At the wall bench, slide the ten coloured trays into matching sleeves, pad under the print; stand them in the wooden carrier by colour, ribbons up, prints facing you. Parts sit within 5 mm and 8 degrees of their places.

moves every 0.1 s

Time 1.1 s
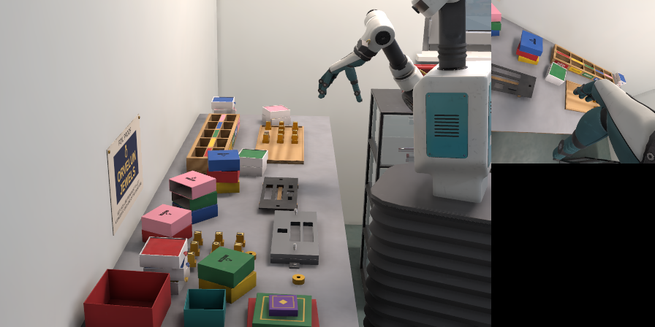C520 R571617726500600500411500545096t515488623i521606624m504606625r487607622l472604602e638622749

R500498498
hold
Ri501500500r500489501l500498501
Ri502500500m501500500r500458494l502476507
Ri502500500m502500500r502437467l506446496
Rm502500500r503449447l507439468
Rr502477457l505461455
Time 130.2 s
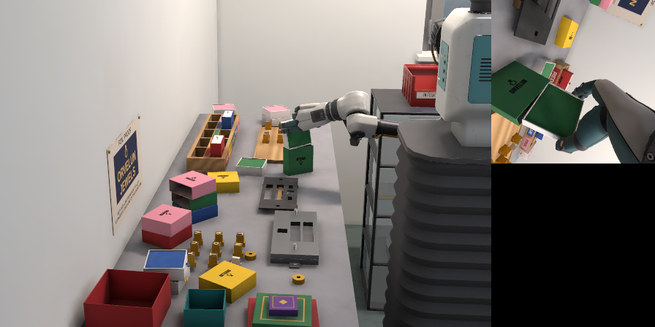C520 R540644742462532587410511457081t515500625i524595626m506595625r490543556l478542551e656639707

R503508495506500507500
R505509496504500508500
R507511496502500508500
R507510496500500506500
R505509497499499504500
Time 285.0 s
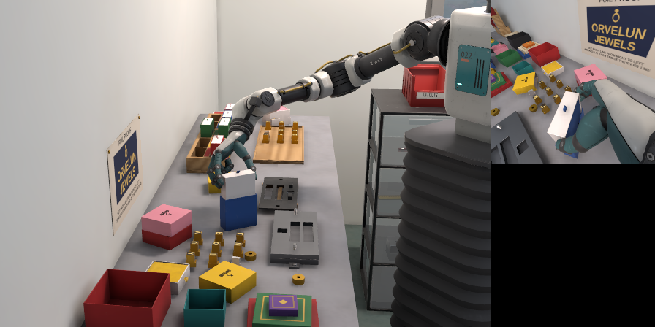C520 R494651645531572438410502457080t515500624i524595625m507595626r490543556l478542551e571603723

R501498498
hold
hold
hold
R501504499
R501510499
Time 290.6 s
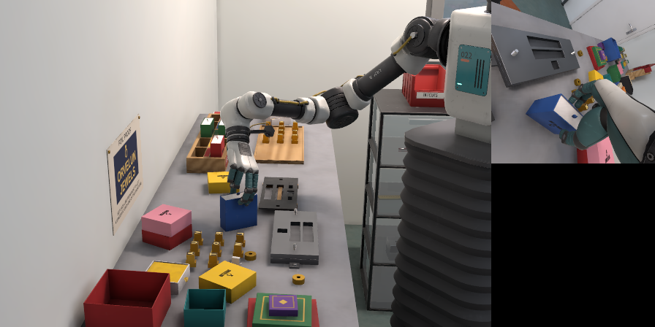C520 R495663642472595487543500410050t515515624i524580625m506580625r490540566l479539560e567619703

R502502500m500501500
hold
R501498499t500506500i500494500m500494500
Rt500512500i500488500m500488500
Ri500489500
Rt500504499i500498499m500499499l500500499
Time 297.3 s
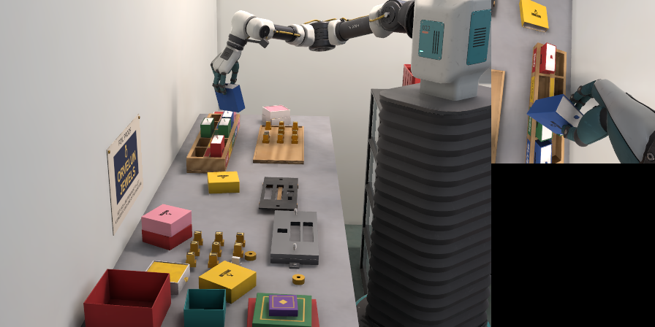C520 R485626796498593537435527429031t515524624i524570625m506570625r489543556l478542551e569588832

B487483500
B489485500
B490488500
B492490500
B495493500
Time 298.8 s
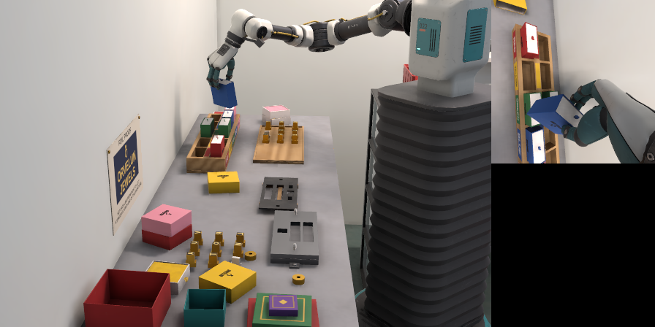C520 R479625809495593536422519440031t515524624i523570625m506570625r489543556l478542551e569591842

R477510535501530514500
R480513541502532515500
R485517543503532516500
R489521542503531517500
R495528534502528518500
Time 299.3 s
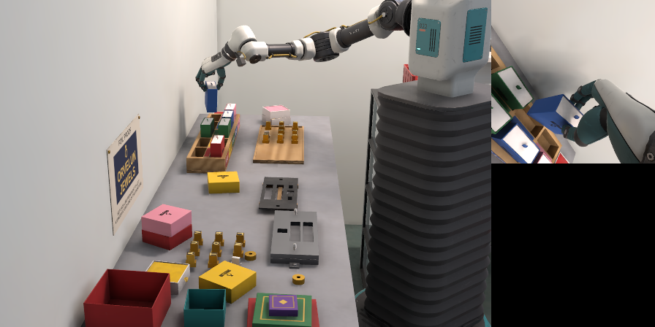C520 R469634830491590542401495491031t515524624i523570625m506570625r489543556l478542551e573599841

R500532523500523516500
R503529506497514510500
R504519492496505504500
R503508490497500501500
hold
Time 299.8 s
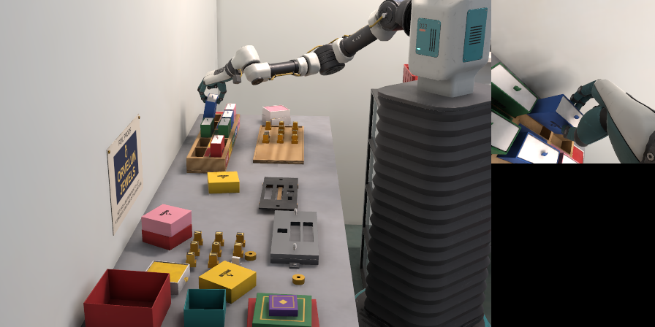C520 R470646831487591539402483508031t515524624i523570625m506570625r489543556l478542551e577609837

hold
hold
hold
R504498501500501500500
R507498503500502499500
R506502503
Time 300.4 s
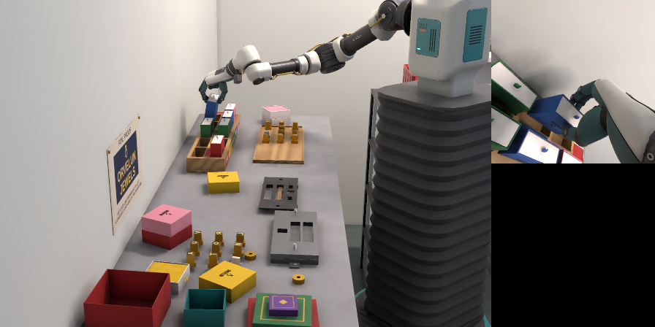C520 R471646832489591539402484510031t515524624i523570625m506570625r489543556l478542551e577608838

R503506501
R501508499
R500505499
R502503498
R503501497
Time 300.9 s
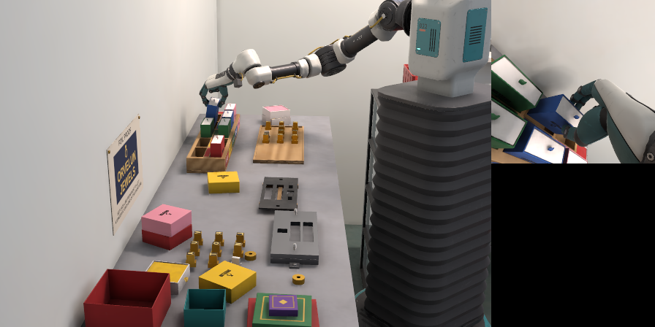C520 R472649832489591539402484510031t515524624i523570625m506570625r489543556l478542551e578610837

R503500497500500499500
R502499497500500498500
R499500499499500496500
R496502501498500494500
R494504503496500492500
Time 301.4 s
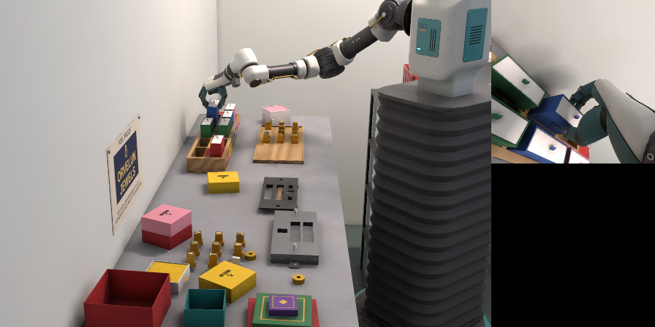C520 R471651832495593537401491510031t515524624i523570625m506570625r489543556l478542551e576612834

R493507503495499492500
R494510503495499493500
R496513503496500495500
R499513502
R501512501499500499500
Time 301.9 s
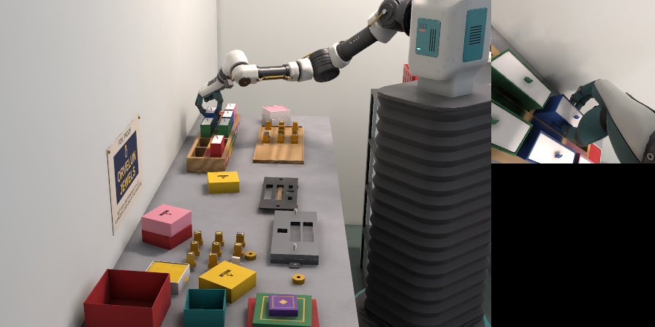C520 R469658833504595531400501510031t515524624i523570625m506570625r489543556l478542551e571613827

R501509501
R501506500
hold
hold
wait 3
R502497500m499493498
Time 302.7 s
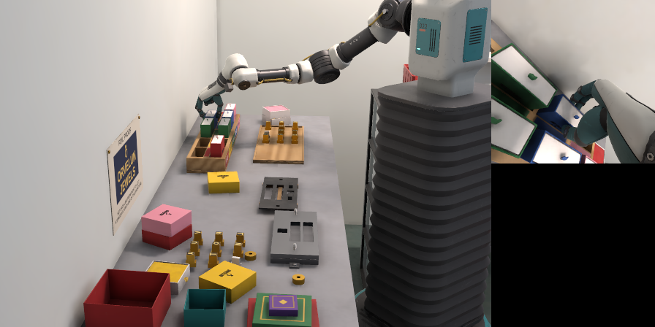C520 R469661834504595530400501510031t515524624i523570625m506570625r489543556l478542551e571614826

hold
hold
hold
Rt501507499i500497500m500497499
Rt500501500i501500500m501500500
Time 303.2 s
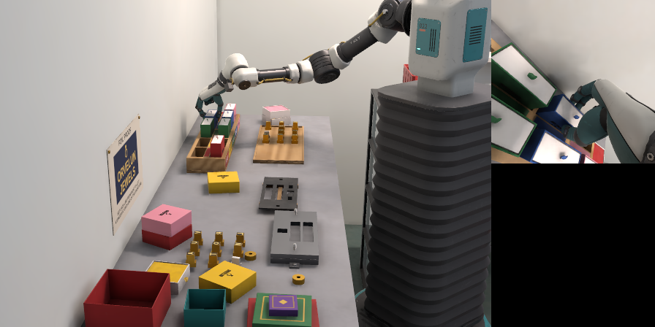C520 R469660834504595530400501510032t515524624i523571625m506570625r489543556l478542551e572614826

Rt500498500i500502500m500502500
Rt500496500i500504500m500504500
Rt500496500i499505500m499504500
Rt500495500i500502500m500503500r500500501l500500501
Rt500497500i500501500r500498504l500499504
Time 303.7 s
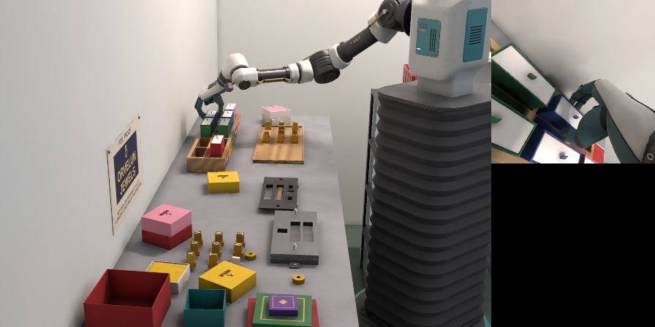C520 R469660834504595530400501510042t515518625i523575625m506575625r490543556l478542551e571614826

Rr500499503l500499503
R501494500i500501500m500501500r500498506l501498505
R501486500r500500504l500500503
R502478496499500501500t500489500i500512500m500512501r500500504l500501503
R504474489496501501500t500477500i500523500m500523500r500500502l501500502
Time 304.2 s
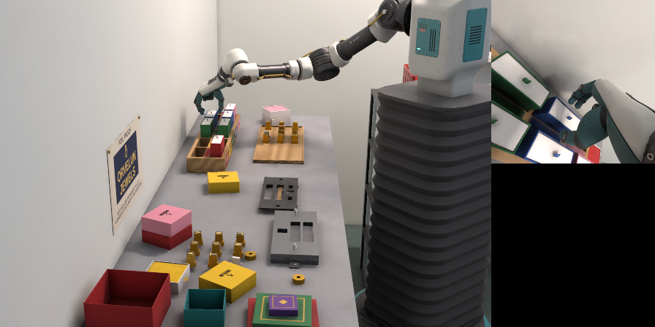C520 R469655833503596529400501510056t515512625i523582626m506582626r490541563l478541557e571612828

R507474478491502502500t501475499i500525499m500528500r500500502l501500501
R510476463485504503500t500480498i500516499
R512480452480505504500t500490498r500500501l500499501
R513484446477505504500i500504499r500499501
R514488445476505504500
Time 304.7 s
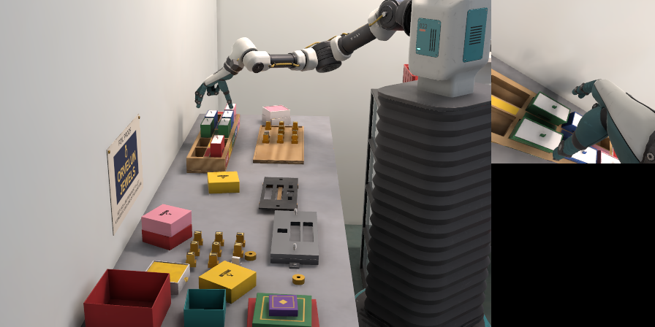C520 R474645810498600499401499517096t515488623i524605624m506606625r490540565l478539559e574607836

R514491444476505504500l501500501
R513493446477505505500l501500501
R512495449479504504500
R511497457482504503500
R508498469487503502500
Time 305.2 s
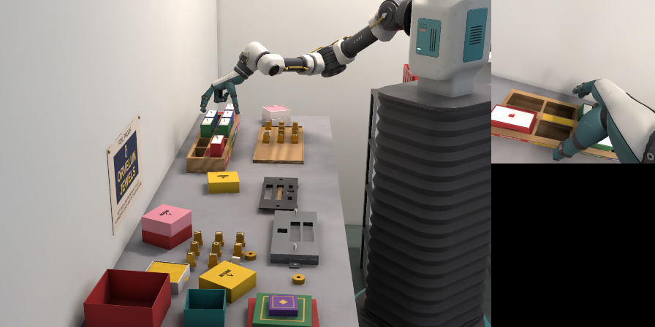C520 R479643784490593464403499526096t515488623i524606624m506606625r490540566l479539560e578611836

R505498481492502502500
R502498491496500501500
hold
hold
hold
hold
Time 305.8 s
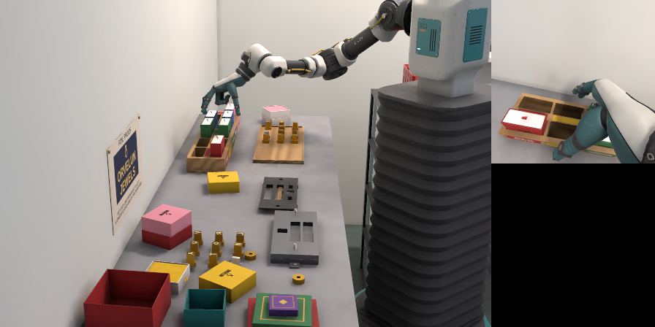C520 R480643780489591459403500526096t515488623i524606624m506606625r490540566l479539560e579613835

hold
R501499499
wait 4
B500500505
B499501518
B499501535
B498502551
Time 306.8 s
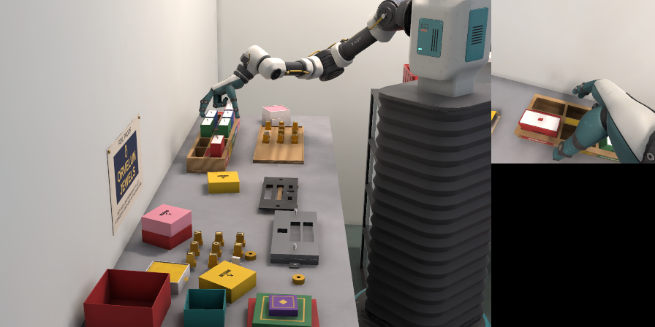C520 R479643768492590458402500519096t515488623i524606624m506606625r490540566l479539560e575613831

B498502561
B498503566
B498502567
B498502561
B498502550
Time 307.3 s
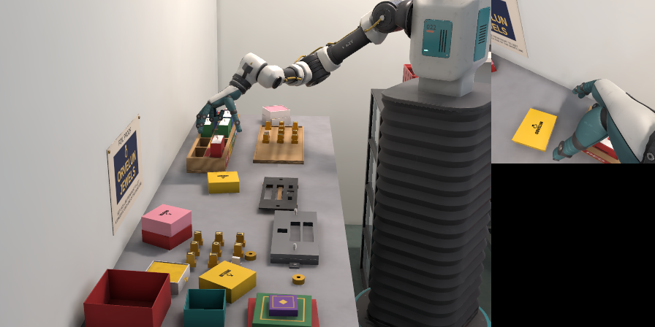C520 R481643727502591458400500496096t515488623i524606624m506606625r490540566l479539560e560613810

B499502535
B499501519
hold
hold
B500500500
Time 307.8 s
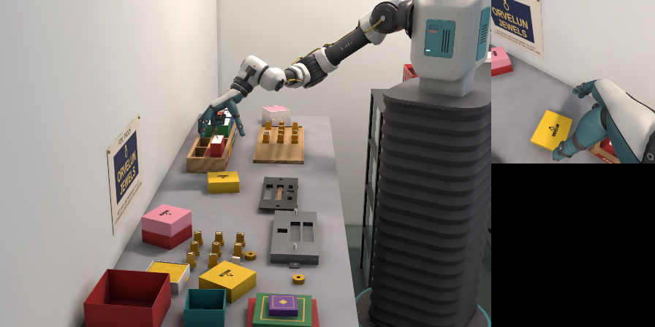C520 R482643719504591458400500491096t515488623i524606624m506606625r490540566l479539560e557613804

hold
hold
R501508499
R501519499
R501532499
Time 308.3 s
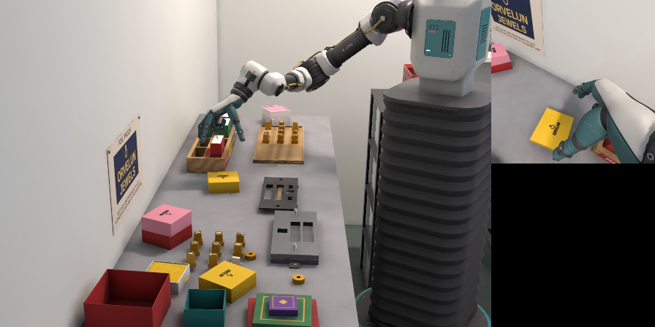C520 R482648718504591458400500491096t515488623i524606624m506606625r490540566l479539560e558616802

R500539499500499500500
R501537499
R501526499
R501512500
R501503500
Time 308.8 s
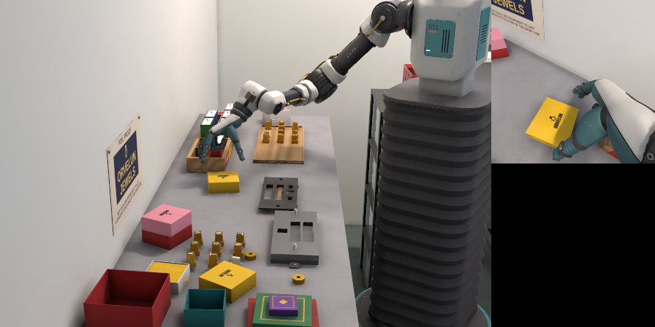C520 R482663718504591458401500490096t515488623i524606624m506606625r490540566l479539560e564624797

hold
hold
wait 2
R501506500
R500515500501500500500
R501521500
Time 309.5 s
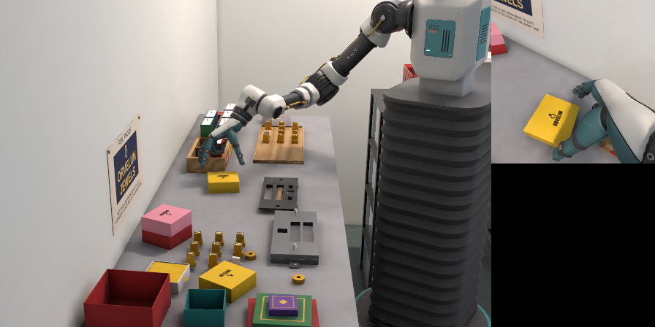C520 R482667718504591458401500490096t515488623i524606624m506606625r490540566l479539560e565626796

R501520499
R501518499
R501515500
R501508500
R501502500
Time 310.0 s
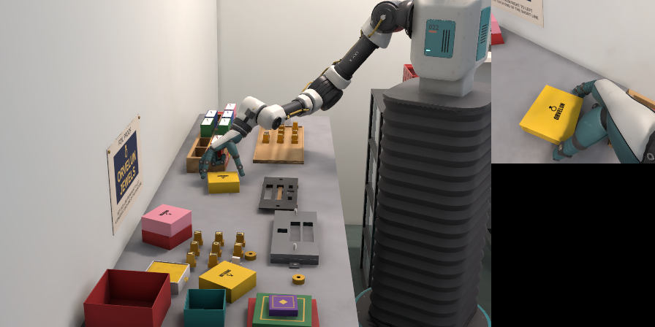C520 R482675718504591458401500490096t515488623i524606624m506606625r490540566l479539560e568630792

hold
Rt500510501i500492501m500494500
Ri500491501m500489500
Rt500508501i500492501m500495500
Rt500501500i500499500m500495500
Rt500507501i500497501m500498500
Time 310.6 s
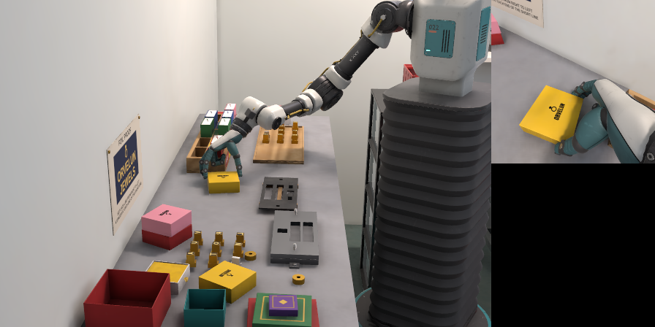C520 R482675718504591459401500490089t515495624i524599625m506599625r490540566l479539560e568630792

Rt500513501i500494501m500495500r500500498l500500498
Rt501519502i500491502m500494501r500500497
Rm500493501l501500497
Rt501516501i499490501m500492500r500500497
Ri499489501m500491500r500500497l501501498
Rt501516501l501500498
Ri500491501r500500497l500500498
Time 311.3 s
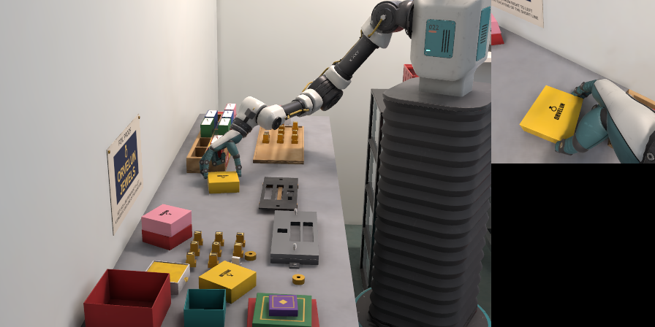C520 R482675718504591459401500490085t515498624i524597625m506598625r490540561l479540555e568630792

Rt501515501i500492501m500493500l500500498
Rt501514501i500493501m500494500r500501497l500500498
R501493500t501513501m500495500l500501498
R502485500t500512501r500501498l500501498
R504477501503497504500t500511501i499494501r500501498
R509473504509492509500m500495500r500501499l500501499
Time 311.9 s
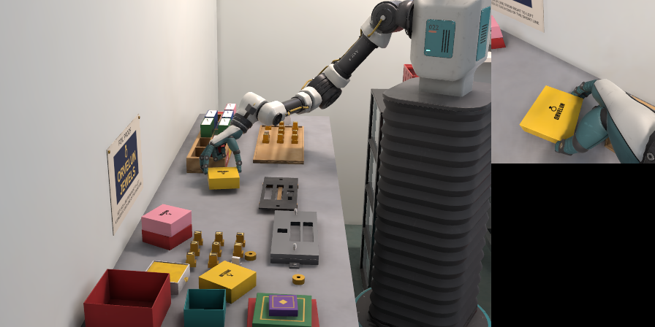C520 R482670718503592460401498489086t515497624i524598625m506598625r490541557l478541552e567628794

R514472507514487514500t500510501r500502499
R519475509518484518500i500494501m500496500
R521479510520482520500
R521482511520481521500
R521484511521481521500
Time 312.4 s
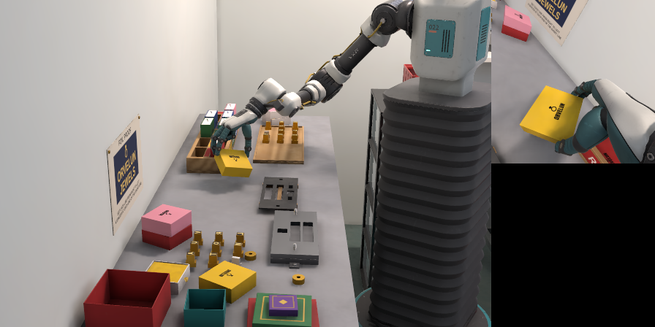C520 R490659724480597488413476458086t515497624i524598625m506598625r490543556l478542551e570625805

R521486511521481521500
R521488511521481520500
R521490511521481520500
R521491511520481521500
R521493512520481521500
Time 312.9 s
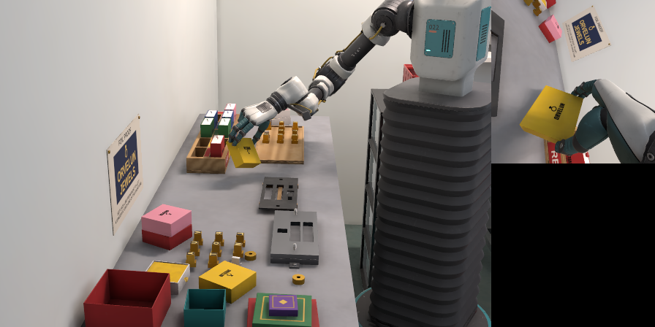C520 R500653731445583510444472422086t515497624i524598625m506598625r490543556l478542551e576622817

R521495513521481521500
R521497513521481521500
R519500512520482520500
R518504511519483518500
R514507509516486515500
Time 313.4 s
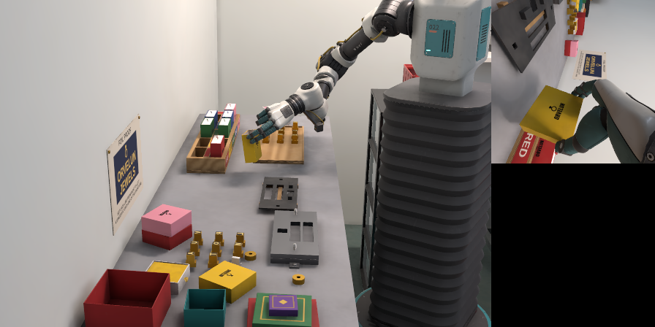C520 R509651738416552511481491402086t515497624i524598625m506598625r490543556l478542551e579612830

R510511506511490511500
R506510503506495506500
hold
hold
R500499498500500500500
